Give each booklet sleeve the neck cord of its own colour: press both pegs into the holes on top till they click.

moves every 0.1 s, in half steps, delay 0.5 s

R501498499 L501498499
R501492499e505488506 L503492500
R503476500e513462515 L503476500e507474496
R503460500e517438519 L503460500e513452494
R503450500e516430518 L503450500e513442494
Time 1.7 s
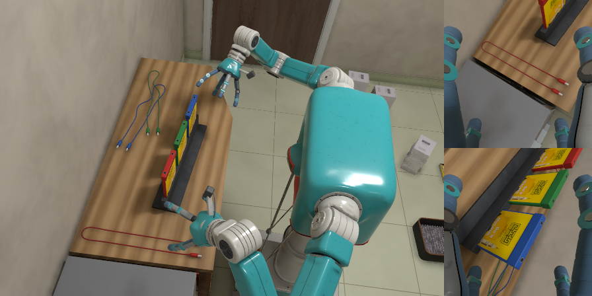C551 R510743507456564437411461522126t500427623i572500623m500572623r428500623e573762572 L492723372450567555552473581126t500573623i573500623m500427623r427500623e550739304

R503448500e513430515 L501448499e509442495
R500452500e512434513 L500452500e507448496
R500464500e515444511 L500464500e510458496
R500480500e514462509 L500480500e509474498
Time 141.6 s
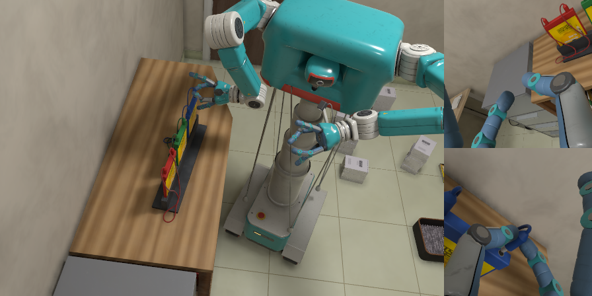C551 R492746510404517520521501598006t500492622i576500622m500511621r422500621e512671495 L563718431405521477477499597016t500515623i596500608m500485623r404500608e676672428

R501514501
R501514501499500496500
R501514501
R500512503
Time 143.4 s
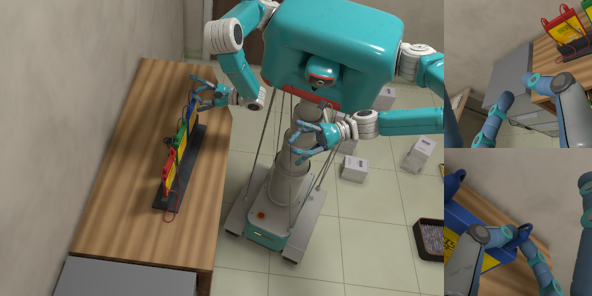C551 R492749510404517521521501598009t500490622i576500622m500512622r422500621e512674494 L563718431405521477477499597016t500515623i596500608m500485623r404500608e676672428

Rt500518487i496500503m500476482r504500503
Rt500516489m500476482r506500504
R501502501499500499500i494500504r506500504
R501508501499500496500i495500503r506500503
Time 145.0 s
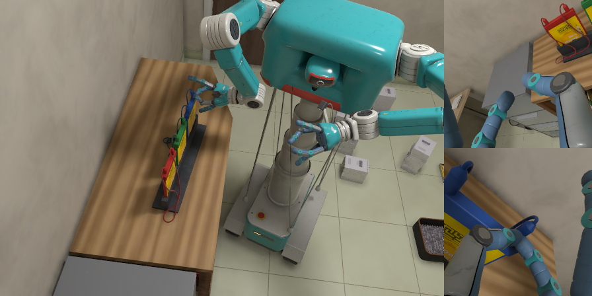C551 R493750510406525521522499598000t500493621i587500616m500504618r414500616e509672496 L563718431405521477477499597016t500515623i596500608m500485623r404500608e676672428

Rt500508496i499500501m500495497r501500501
R499498501t500517490i496500504m500484487r504500503
Rt500523484i495500504m500476477r505500504
R501498501i495500504m500477479r505500504
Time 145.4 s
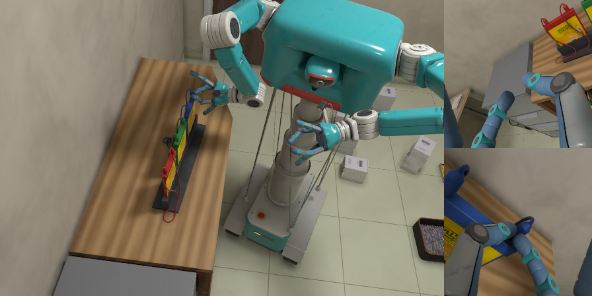C551 R492747510405523521521500598000t500488623i596500608m500501621r404500609e510670496 L563718431405521477477499597016t500515623i596500608m500485623r404500608e676672428

Rt500520486i495500504m500479480r505500504
Rt500519485i495500504r505500504
Rt500517487i495500504m500481482r505500503
Rt500513490i498500501m500487487r502500501
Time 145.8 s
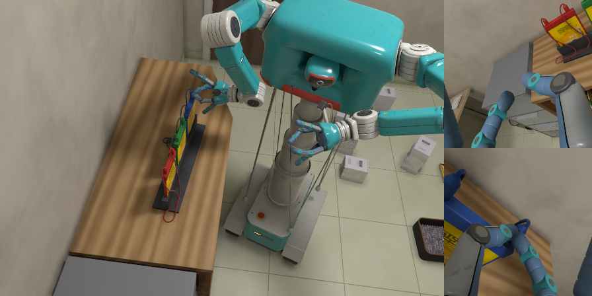C551 R492747510405523521522500598000t500492622i594500610m500499619r406500610e510670496 L563718431405521477477499597016t500515623i596500608m500485623r404500608e676672428

Rt500503496i504500497m500501497r496500497
Rt500492501m500516504r491500493
Rt500489503i506500495m500519506r491500493
Rt500492503m500515505
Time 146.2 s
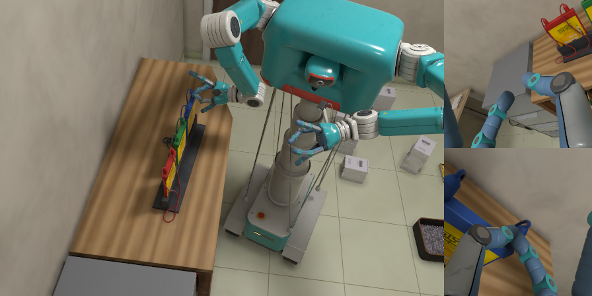C551 R492747510405523521522500598000t500492622i588500615m500499618r412500615e510670496 L563718431405521477477499597016t500515623i596500608m500485623r404500608e676672428

Ri503500497r498500498
Rt500501500m500502501r499500499
Rm500499500
R504498502500500503500r500500501
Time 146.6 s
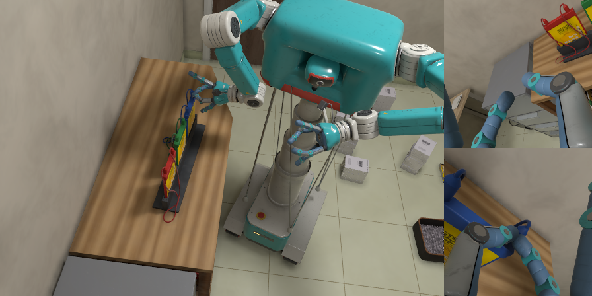C551 R492747510405523521522500598011t500486622i590500614m500510621r407500611e510670496 L563718431405521477477499597016t500515623i596500608m500485623r404500608e676672428

R508498501501498507500t500501500
R510498499502498509500m500499500r499500500
R508500501501500507500t500501500m500499500
R505500503500500506500
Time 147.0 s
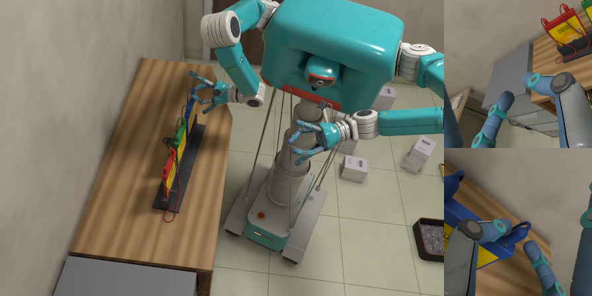C551 R492747510405523521522500598020t500483623i590500614m500517623r405500609e510670496 L563718431405521477477499597016t500515623i596500608m500485623r404500608e676672428

Rt500501500m500499500
Rm500499500
hold
hold
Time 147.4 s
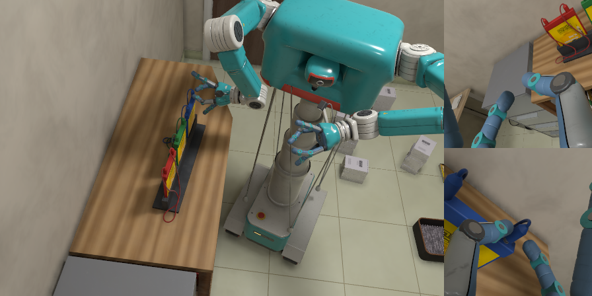C551 R494748510404517521521500598018t500485623i590500614m500516623r404500609e512673494 L563718431405521477477499597016t500515623i596500608m500485623r404500608e676672428

R500492500500500497500
R500484500499500493500
R496484504499500493500
R490490506499502496500
R486496505
